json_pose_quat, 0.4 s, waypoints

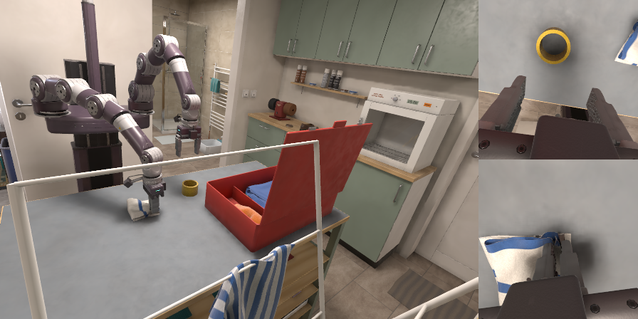R 557 74 864, 2 4 -100, 100 1 2, 10. L 458 262 1045, -1 -1 -100, 1 -100 1, 80. Base. Camera 1373 -227 1462, -70 61 -38, 61 78 13
{"right": {"position": [0.557, 0.074, 0.864], "rotation": [0.005, -0.704, -0.710, -0.020], "gripper": 0.010}, "left": {"position": [0.458, 0.262, 1.045], "rotation": [0.003, 1.000, 0.003, -0.004], "gripper": 0.080}, "base": [0.000, 0.000, 0.000]}

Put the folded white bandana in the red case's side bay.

{"right": {"position": [0.564, 0.074, 0.863], "rotation": [-0.004, -0.704, -0.710, -0.031], "gripper": 0.020}}
